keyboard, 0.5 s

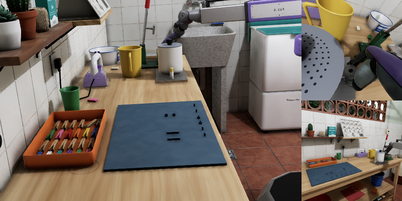R 73 436 1998, 2 95 -31, -85 18 50, 29, tips 13 24 122, 25 66 123, 6 70 122, -8 30 73, -16 31 64. Base. Camera 513, -2 32 95, 100 6 0

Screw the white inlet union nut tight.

> f1 s1 q20 z5 thumb -2 -14 3 index 1 10 1 middle 0 6 1 ring 0 1 2 little -1 0 2
